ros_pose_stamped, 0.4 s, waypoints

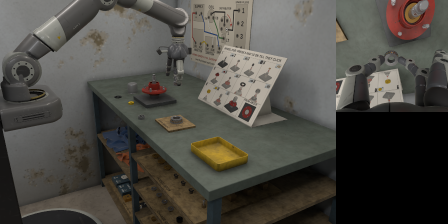R 740 48 120, -1 0 -100, 37 93 0, 34, tips 0 -32 176, 30 114 166, 0 26 178, -30 106 170. Base. Camera -48 -1168 484, 48 80 -35, 85 -52 -1
pose: {position: {x: 0.7397, y: 0.0478, z: 0.1199}, orientation: {x: -0.191, y: -0.982, z: 0.001, w: 0.006}}
gripper: {position: 0.0343}
thumb: {thumb_x: 0.0000, thumb_y: -0.0316, thumb_z: 0.1757}
index: {index_x: 0.0303, index_y: 0.1143, index_z: 0.1658}
middle: {middle_x: 0.0000, middle_y: 0.0261, middle_z: 0.1781}
ring: {ring_x: -0.0303, ring_y: 0.1064, ring_z: 0.1700}
base: {forward: 0.0000, left: 0.0000, turn_left: 0.000}

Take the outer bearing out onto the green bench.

pose: {position: {x: 0.7716, y: 0.0184, z: 0.0498}, orientation: {x: -0.276, y: -0.961, z: 0.001, w: 0.002}}
gripper: {position: 0.0194}
thumb: {thumb_x: 0.0000, thumb_y: -0.0139, thumb_z: 0.1701}
index: {index_x: 0.0303, index_y: 0.1113, index_z: 0.1676}
middle: {middle_x: 0.0000, middle_y: -0.0004, middle_z: 0.1676}
ring: {ring_x: -0.0303, ring_y: 0.1014, ring_z: 0.1732}
